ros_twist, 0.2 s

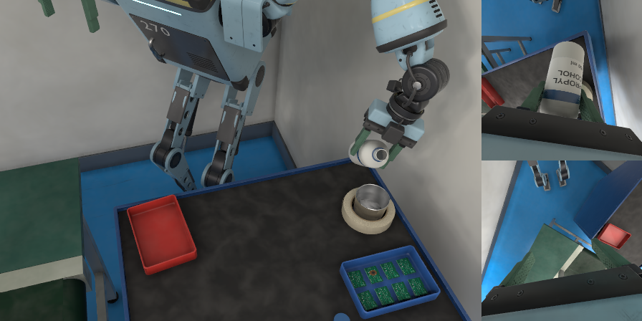R 432 14 1227, 0 0 -100, 0 100 0, 110. L 250 623 978, 21 -25 -95, -19 94 -29, 59. Camera 978 713 1699, -59 -33 -74, -49 87 0

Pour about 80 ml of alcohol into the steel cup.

right_twist: {linear: {x: 0.000, y: 0.000, z: 0.000}, angular: {x: 0.00, y: 0.00, z: 0.00}}
right_gripper: {position: 0.110}
left_twist: {linear: {x: -0.027, y: -0.016, z: -0.033}, angular: {x: -0.38, y: 0.58, z: 0.00}}
left_gripper: {position: 0.046}
